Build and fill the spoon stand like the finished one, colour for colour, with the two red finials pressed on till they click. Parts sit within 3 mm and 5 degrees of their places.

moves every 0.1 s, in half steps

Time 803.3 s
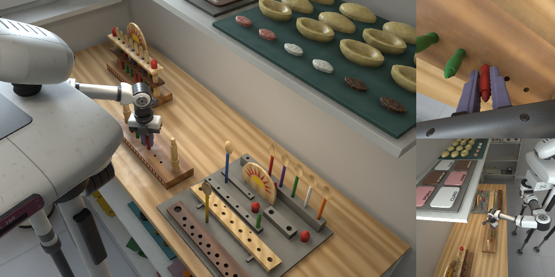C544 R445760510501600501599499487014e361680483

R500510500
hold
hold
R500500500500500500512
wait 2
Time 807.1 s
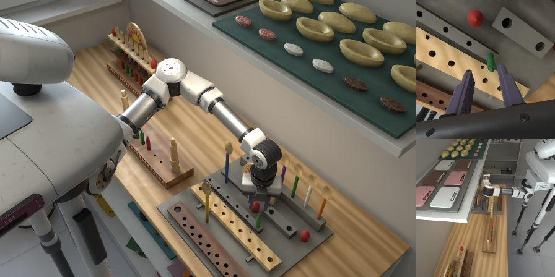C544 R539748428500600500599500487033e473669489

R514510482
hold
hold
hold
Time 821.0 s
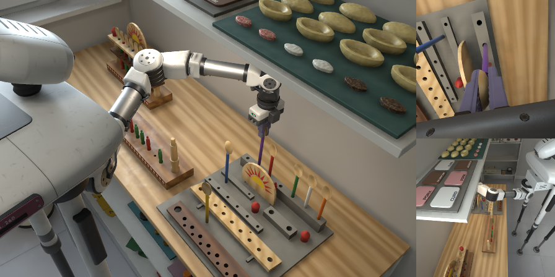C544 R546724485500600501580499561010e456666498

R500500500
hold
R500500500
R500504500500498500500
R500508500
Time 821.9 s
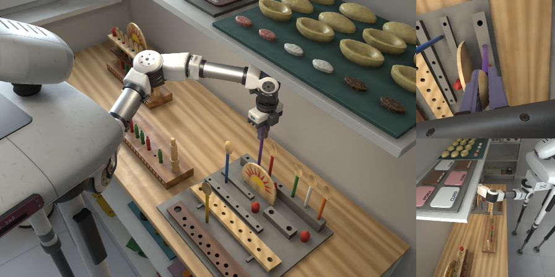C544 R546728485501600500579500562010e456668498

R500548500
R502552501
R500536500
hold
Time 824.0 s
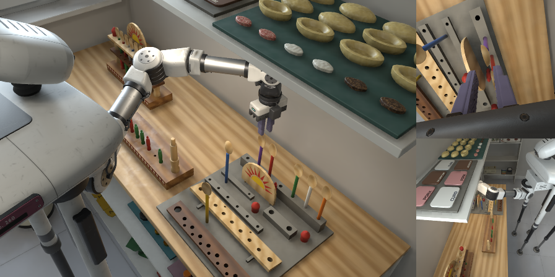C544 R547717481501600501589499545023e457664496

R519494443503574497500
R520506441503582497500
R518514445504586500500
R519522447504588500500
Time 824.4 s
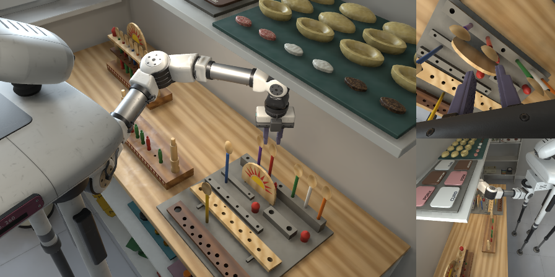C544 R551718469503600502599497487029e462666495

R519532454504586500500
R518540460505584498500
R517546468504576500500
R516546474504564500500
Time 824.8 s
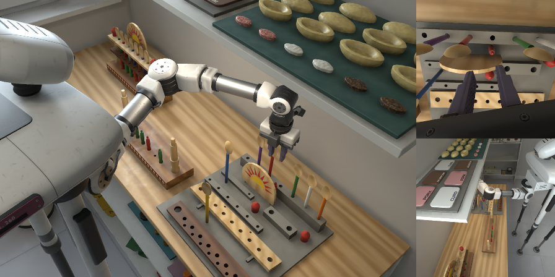C544 R555727461505600504576499435029e468672493

R514540482504548500500
R510534487503534499500
R505520494500518500500
R502508496500506500500
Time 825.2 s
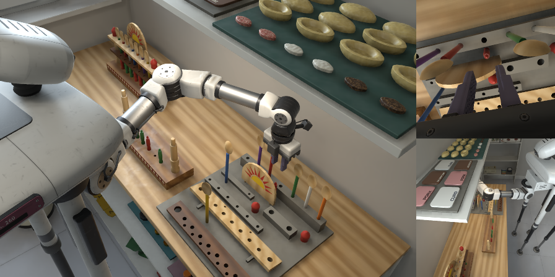C544 R557733459506600504560499420029e470676493

R500500500
hold
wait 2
R500512500
R501528498
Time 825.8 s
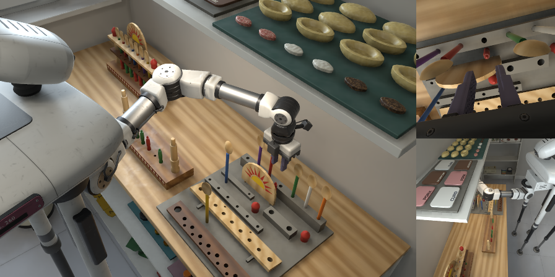C544 R557733459506600504561500420029e470676493

R501544498
R500554500
R500558500
R500558500
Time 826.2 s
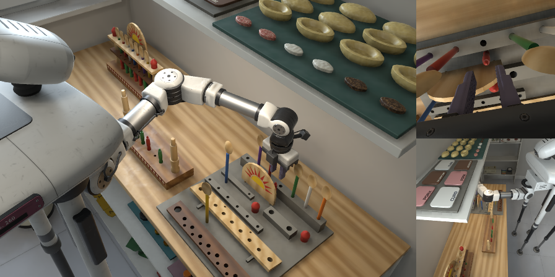C544 R557744459506600504561500421029e471681493

R500558500
R500558500
R500550500
R500540500
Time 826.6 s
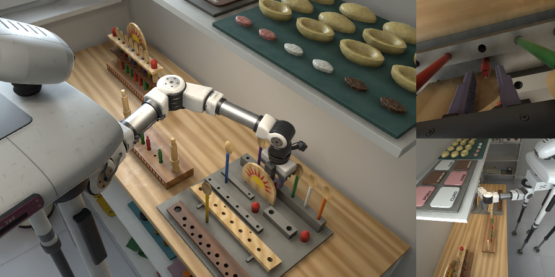C544 R557756459506600504561500420029e472687494

R500526500
R500516500
hold
hold
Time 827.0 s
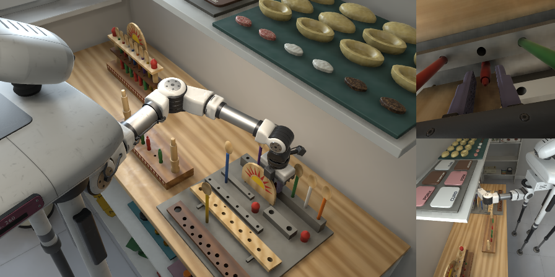C544 R557760459506600504561500421029e472689494

R500500500500500500472
hold
hold
hold
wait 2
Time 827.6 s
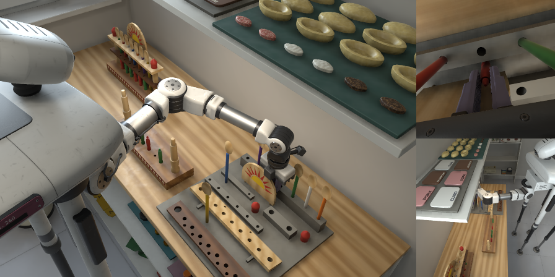C544 R557760459506600504561500421014e472689494

hold
hold
hold
hold
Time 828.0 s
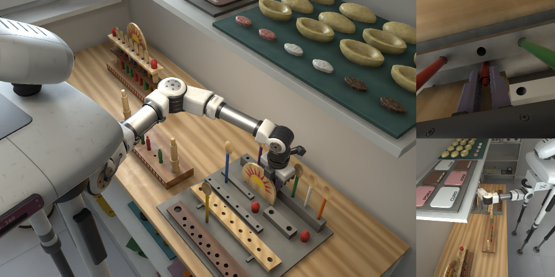C544 R557760459506600504561500421014e472689494

hold
R499480502
R500460500
R500446500
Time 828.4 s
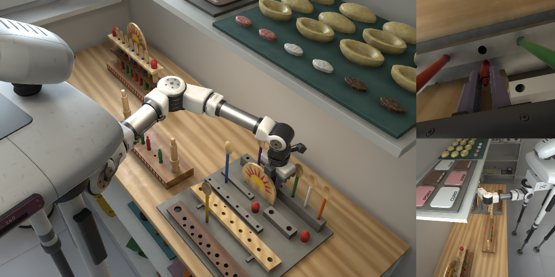C544 R557756459506600504561500421014e471687494

R500442500
R500440500
R500440500
R500440500
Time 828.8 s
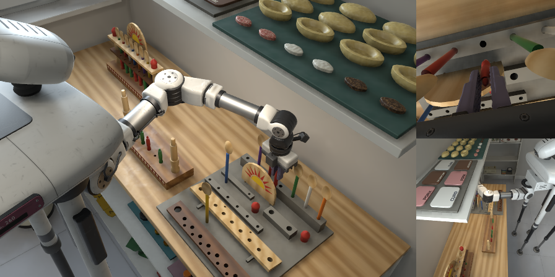C544 R557743459506600504561500420014e471681493

R500440500
R500440500
R497440501
R484436502
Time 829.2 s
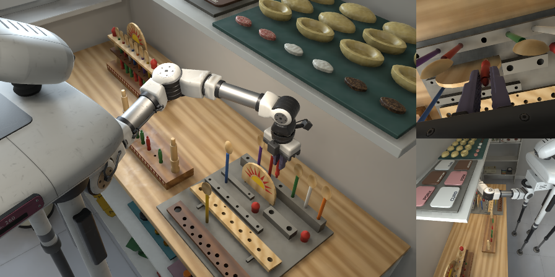C544 R557731459506600504561500420014e470674493

R462438503500498500500
R425458506500496500500
R395484510500494500500
R380506514499494502500
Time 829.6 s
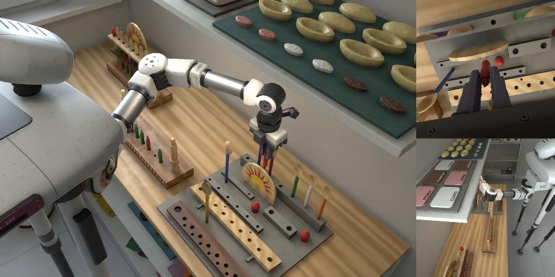C544 R543722460507600505563499422014e458669498

R377520515499492502500
R377528520499492502500
R380532528499492502500
R386534543499490502500
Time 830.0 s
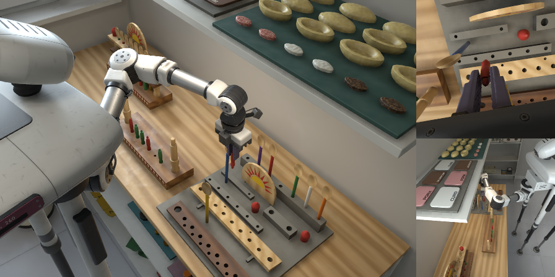C544 R517727464506600505567500426014e434670505

R393536557499490502500
R399534569499490502500
R405532576499492502500
R408528579500492500500
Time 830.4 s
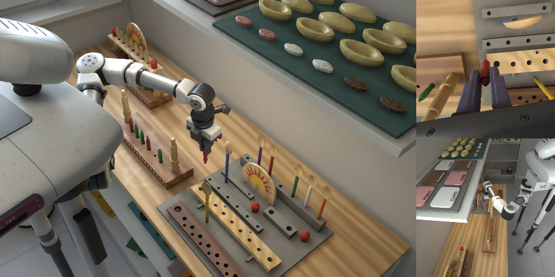C544 R496734477505600505572500430014e408675505

R409528580500490500500
R408528579500490500500
R406528578501492503500
R403528570501494503500
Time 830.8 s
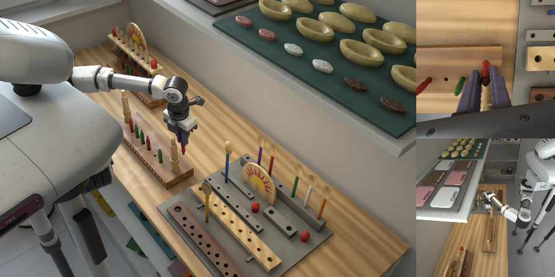C544 R476739494505600505576499435014e383680498

R399528560502494501500
R403530540500494500500
R415530523500494500500
R440530506
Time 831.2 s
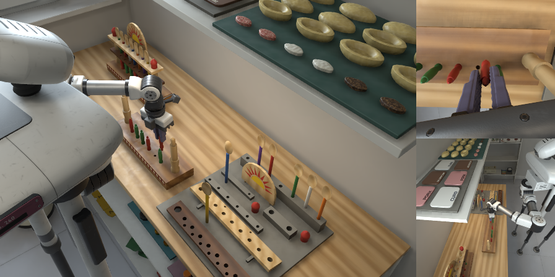C544 R456746503505600505579499438014e364685486

R461526498
R480516495
hold
hold
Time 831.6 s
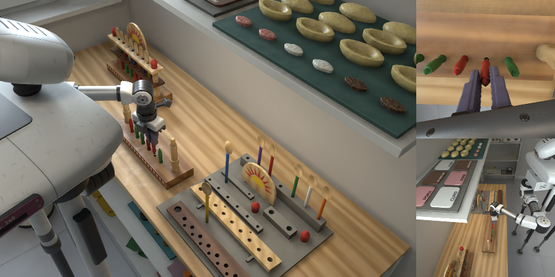C544 R451749502505600505579500439014e359687482

hold
R501506498
R501512498
R503514499
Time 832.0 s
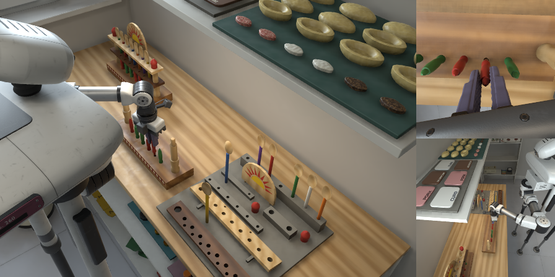C544 R451750502504600505579500439014e359687483

R502514501
R500514500
R500516500
R500516500
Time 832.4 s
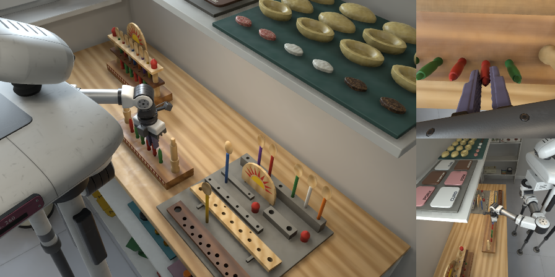C544 R451754502505600505579500439014e360689483

R500516500
hold
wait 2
R500502500500500500512
hold
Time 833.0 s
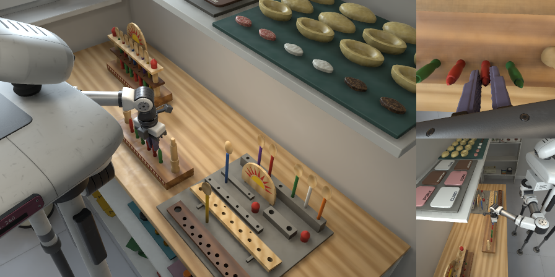C544 R451756502505600505579500439014e360690483

hold
hold
R500500500
hold
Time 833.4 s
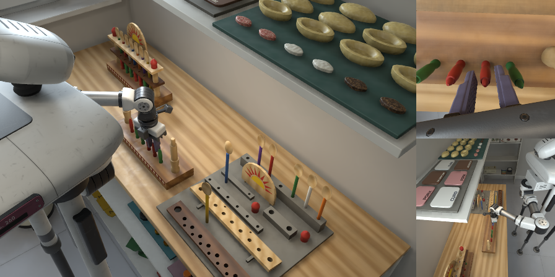C544 R451756502505600505579500439026e360690483

R500488500
R500468500
R499448497500498500500
R501432494500496500500
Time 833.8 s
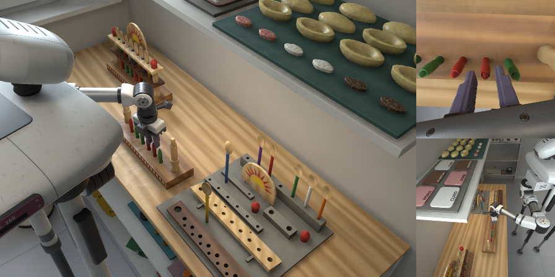C544 R451750502505600506579500439026e359686482

R501420478500492500540
R501408454498486499540
R507408431498480499540
R519416414497474501540
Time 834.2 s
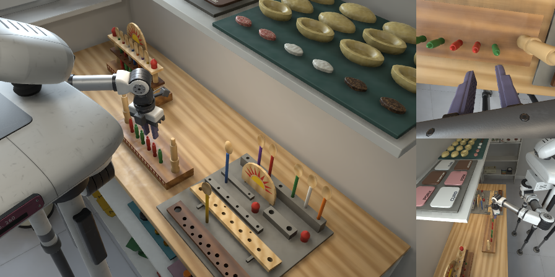C544 R452731493505600506585499447035e359676480

R537432407496470500540
R562448405496468500526
R577462405496466500500e593434548
R582470405496464500500e613460561
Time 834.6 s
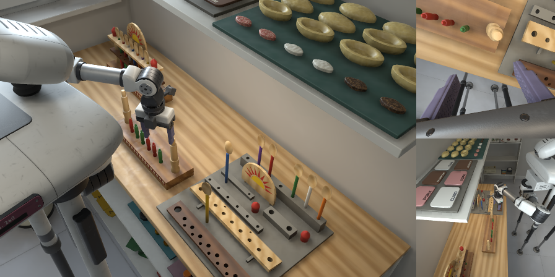C544 R463720474503600505595499468076e372662487

R576478403496462500500e626486565
R572484397496462500500e638498564
R566490391496460500500e647502553
R560494386496460500500e655500536
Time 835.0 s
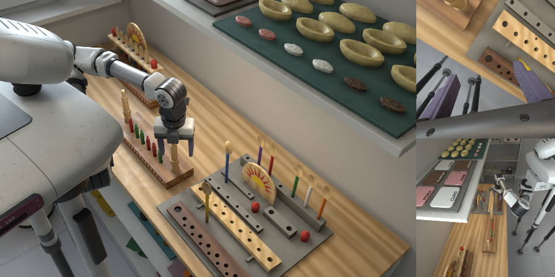C544 R478716453501600503600499495076e401660499

R556500385496460500500e660498519
R552506383496460498500e665500504
R550524389498462499500e665512493
R548548399497464501500e657524482
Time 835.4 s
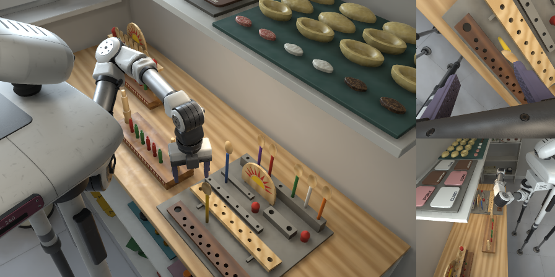C544 R489717429501600502597499523076e435659501

R543576418496464500500e632540478
R536600439496464500500e601540479
R529614456497468501500e581540479
R524618465497470501500
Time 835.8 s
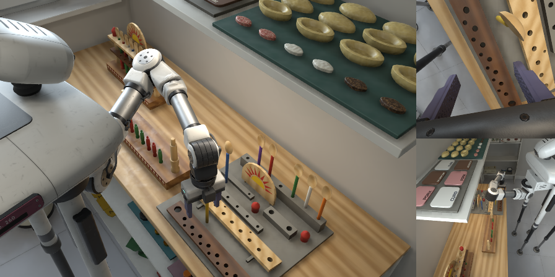C544 R497736415499600500589501546076e459667496

R521612472498474499500
R519600478498480499500
R514580484498486499500
R509558489500492500500
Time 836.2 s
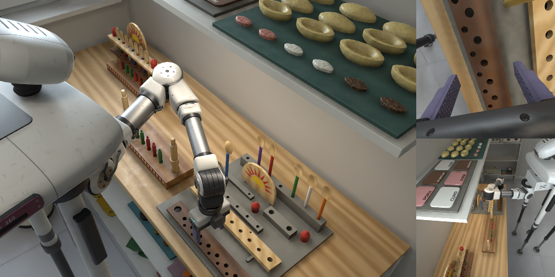C544 R501757410498600499580502559076e470676493

R505536494500496500500
hold
hold
hold
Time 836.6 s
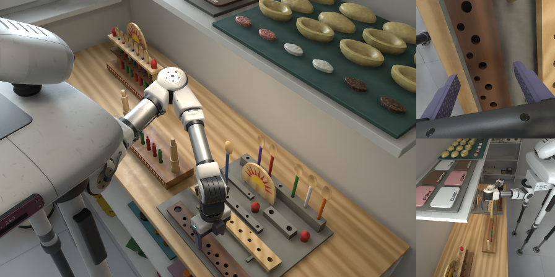C544 R502762409498600499579502561076e473678492

R500500500
R500502500
R498510499501498498500
R498520499502498496500
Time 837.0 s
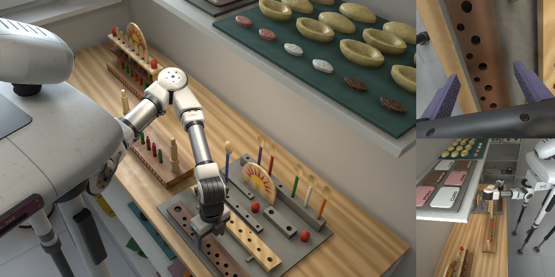C544 R501763409499600499579501561076e473679492

R500532500
R500540500
R500538500
R500528500
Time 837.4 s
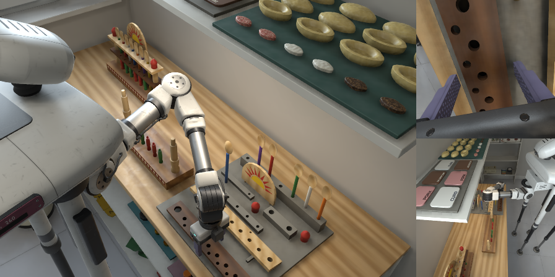C544 R502771409500600499579500561076e475683491

R499518502
R500510500
R500504500
hold
R500500500500500500460
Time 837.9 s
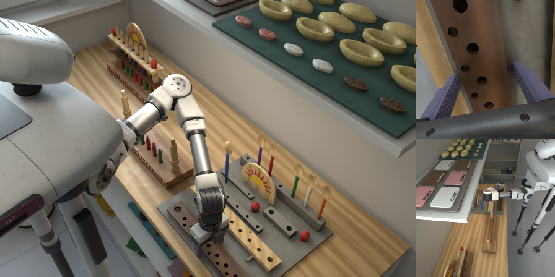C544 R502773409500600499579500561076e475684491

R500500500500500500460
R500500500500500500460
hold
hold
R500500500500500500460
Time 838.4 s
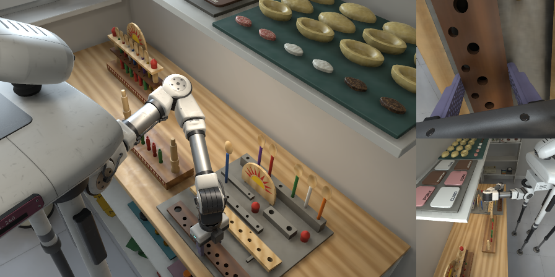C544 R502773409500600499579500561058e475684491

R500500500500500500490
R500500500500500500490
R500500500500500500490
hold
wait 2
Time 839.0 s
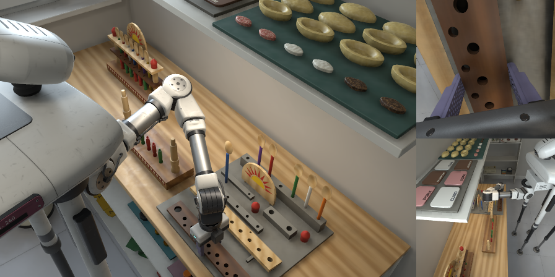C544 R502773409500600499579500561058e475684491

hold
R500480500
R500456500
R496430505
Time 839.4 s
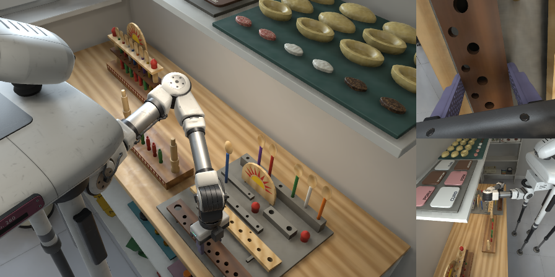C544 R502768409500600499579500561058e474682491

R490410509
R480394515
R475384522
R471382526
